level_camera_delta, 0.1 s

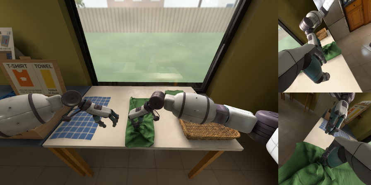R -20 543 390, -1 100 0, -99 -1 16, 0, tips 21 52 154, 32 62 155, 5 63 155. L -187 493 358, 14 99 1, -98 14 -13, 40, tips 21 -28 153, 30 -88 155, 6 -88 155. Base. Head 0 35. Camera 580, 0 57 82, 100 0 0

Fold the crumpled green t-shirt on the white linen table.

R496500495t503528489i497481491m501491495 L500500500500500500499t500500500i500500500m500500500 B500500500
